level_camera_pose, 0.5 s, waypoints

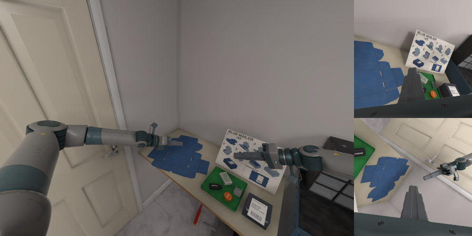R 290 447 475, -75 44 50, -57 -81 -13, 0. L 20 505 642, 80 44 41, 60 -54 -59, 0. Base. Head 23 27. Camera 829, 0 45 89, 100 0 0
R572612369425544550443419487000 L505626411580544541560446441000 B500500500 E500500

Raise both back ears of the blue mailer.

R581627371446542573485410541000 L513642420580528553557438446000
